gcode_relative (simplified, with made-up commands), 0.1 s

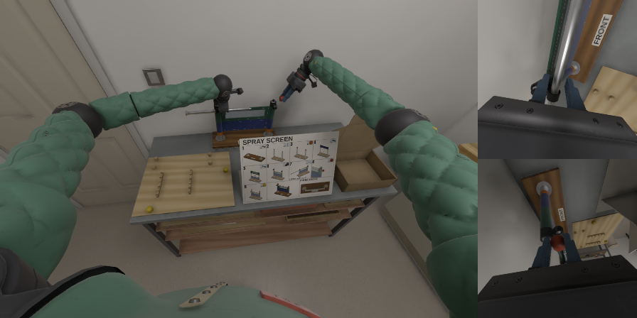R 1039 -100 1105, -13 49 -86, -97 -25 0, 26. L 951 209 1063, 48 12 -87, -84 -21 -50, 31. Base. Head 8 48. Camera 148 13 1599, 65 9 -75, 14 -99 0

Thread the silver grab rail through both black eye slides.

T1 G91 G1 X0.0 Y0.0 Z0.0 A0.0 B0.0 C0.0 S0.0
T2 G91 G1 X-0.1 Y0.4 Z-1.3
